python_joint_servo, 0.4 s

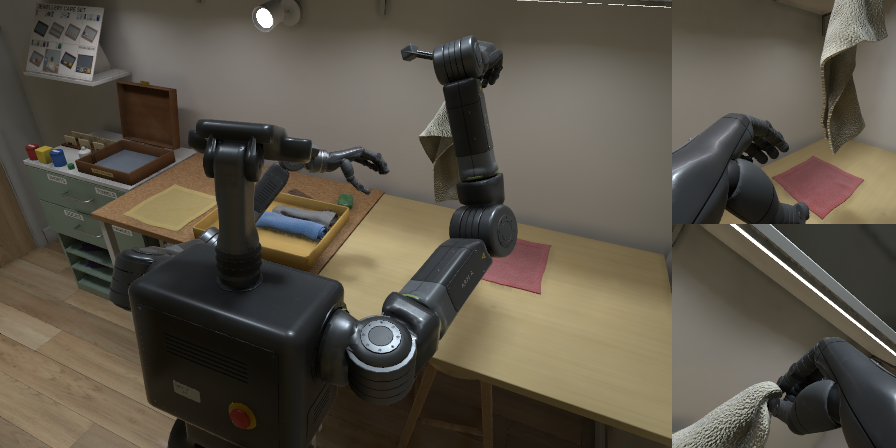R joints 104 17 -26 79 19 -94 26, 646 -207 1322, 62 -1 -78, 78 -12 62, 0, tips 16 39 124, 20 55 127, 4 45 123, -12 47 121, -28 49 109. L joints 66 16 -26 84 71 -58 14, 630 -3 1051, 7 -76 -65, -80 34 -50, 60, tips 15 -9 124, 21 -84 125, 4 -84 125, -12 -85 121, -28 -87 110. Torso joints 206. Base. Camera -392 -356 1602, 77 35 -54, 41 -91 -1
right.servo_j([1.819, 0.289, -0.450, 1.377, 0.335, -1.635, 0.450])
right.gripper.move(0.000)
right.move_thumb(0.016, 0.039, 0.124)
right.move_index(0.020, 0.055, 0.127)
right.move_middle(0.004, 0.045, 0.123)
right.move_ring(-0.012, 0.047, 0.121)
right.move_little(-0.028, 0.049, 0.109)
left.servo_j([1.159, 0.274, -0.457, 1.473, 1.234, -1.014, 0.252])
left.gripper.move(0.060)
left.move_thumb(0.015, -0.009, 0.124)
left.move_index(0.021, -0.084, 0.125)
left.move_middle(0.004, -0.084, 0.125)
left.move_ring(-0.012, -0.085, 0.121)
left.move_little(-0.028, -0.087, 0.110)
torso.move(0.206)
base.move(0.000, 0.000, 0.000)

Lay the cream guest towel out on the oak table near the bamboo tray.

right.move_thumb(0.017, 0.057, 0.117)
right.move_index(0.020, 0.039, 0.121)
right.move_middle(0.005, 0.045, 0.123)
right.move_ring(-0.012, 0.047, 0.122)
right.move_little(-0.028, 0.050, 0.109)
left.servo_j([1.162, 0.210, -0.468, 1.428, 1.186, -0.989, 0.381])
left.gripper.move(0.045)
left.move_thumb(0.015, -0.017, 0.124)
left.move_index(0.021, -0.076, 0.125)
left.move_middle(0.004, -0.075, 0.125)
left.move_ring(-0.012, -0.076, 0.121)
left.move_little(-0.027, -0.078, 0.109)
